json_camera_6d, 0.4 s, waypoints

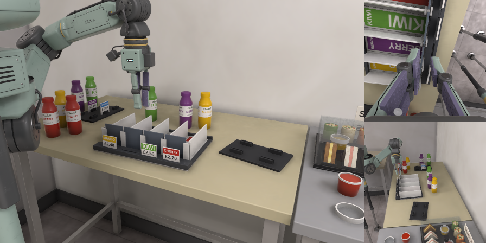R -121 -57 803, 1 94 34, -27 33 -90, 16. Base. Camera 1241, 1 -94 -34
{"arm": {"position": [-0.121, -0.057, 0.803], "rotation": [0.963, 0.084, -0.256, -0.270, 0.332, -0.904], "gripper": 0.016}, "base": [0.000, 0.000, 0.000]}

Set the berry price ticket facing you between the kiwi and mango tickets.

{"arm": {"position": [-0.199, -0.085, 0.919], "rotation": [0.992, -0.044, 0.119, 0.127, 0.344, -0.930], "gripper": 0.016}, "base": [0.000, 0.000, 0.000]}
